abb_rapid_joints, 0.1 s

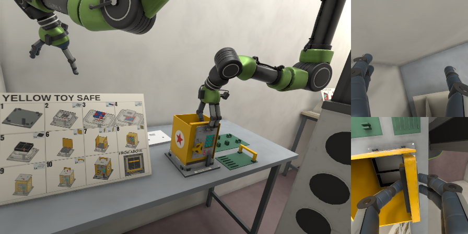R joints -66 -9 107 -33 -89 -105, 261 69 177, -10 2 -99, -98 18 10, 23, tips 0 -19 145, 12 21 147, -12 21 146. L joints 31 40 63 33 -110 20, 702 479 339, 59 -2 -80, -50 -80 -35, 126, tips 0 75 145, 12 -74 147, -12 -74 147. Torso joints 830. Base. Camera -138 570 410, 72 -62 -32, -62 -78 11
T_ROB_R: MoveAbsJ [-66.0,-8.9,107.5,-33.2,-89.4,-105.5], vmax, fine, tool0;
T_ROB_R: g_MoveTo 22.8;
T_ROB_R: Set_thumb [0.0,-19.0,144.9];
T_ROB_R: Set_index [11.5,20.7,146.7];
T_ROB_R: Set_middle [-11.5,21.1,146.1];
T_ROB_L: MoveAbsJ [31.3,39.6,63.4,33.5,-109.9,20.4], vmax, fine, tool0;
T_ROB_L: g_MoveTo 126.1;
T_ROB_L: Set_thumb [0.0,75.2,145.4];
T_ROB_L: Set_index [11.5,-74.1,146.5];
T_ROB_L: Set_middle [-11.5,-74.1,146.5];
Set_torso [830.3];
Set_base [0.0,0.0,0.0];

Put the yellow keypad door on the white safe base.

T_ROB_R: MoveAbsJ [-66.0,-9.0,106.5,-33.2,-88.5,-104.9], vmax, fine, tool0;
T_ROB_R: g_MoveTo 8.1;
T_ROB_R: Set_thumb [0.0,-4.8,139.7];
T_ROB_R: Set_index [11.5,6.1,141.8];
T_ROB_R: Set_middle [-11.5,7.4,141.4];
Set_base [0.1,0.1,0.0];
